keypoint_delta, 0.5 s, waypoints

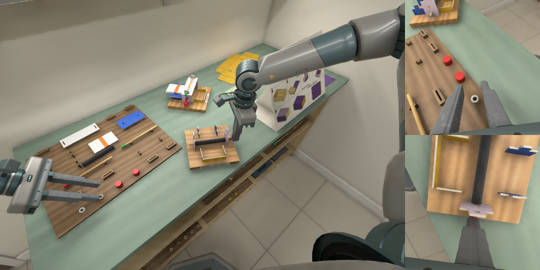R 127 532 448, 0 100 0, -17 0 99, 0. L -319 517 227, 68 71 18, 25 1 -97, 32. Base. Camera 576, 0 76 65, 100 0 0

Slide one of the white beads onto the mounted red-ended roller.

R500501500501500500501500500 L501534501500500500500500500 B500500500
